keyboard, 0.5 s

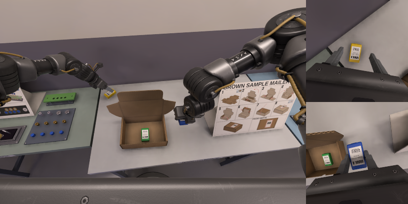R 142 541 295, -3 96 27, 100 1 10, 42. L -295 613 557, 29 90 31, 73 0 -68, 79. Base. Head 0 54. Camera 691, 0 81 58, 100 0 0

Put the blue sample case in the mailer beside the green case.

R> a102 f33 s20 i8 e1 x9
